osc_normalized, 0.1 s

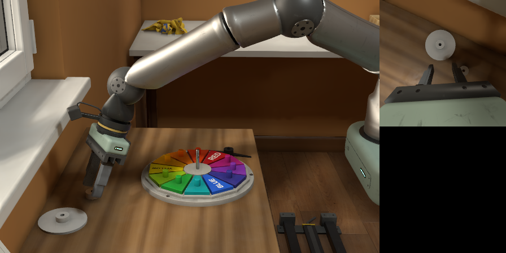R 727 204 65, 33 18 -93, 49 -87 0, 46. Base. Camera 500 1226 603, 2 -93 -37, -100 -3 0

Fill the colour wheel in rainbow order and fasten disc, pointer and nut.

[0.083, 0.061, -0.037, 0.010, -0.023, -0.042, 0.17, 0.000, 0.000, 0.000]
